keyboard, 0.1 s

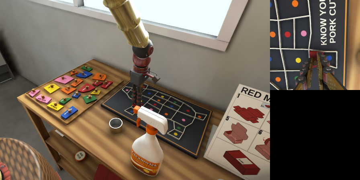R 45 522 573, 0 100 0, -55 1 -84, 10. Base. Camera 1450, 4 63 78, 100 -6 0

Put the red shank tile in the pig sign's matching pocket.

> x10
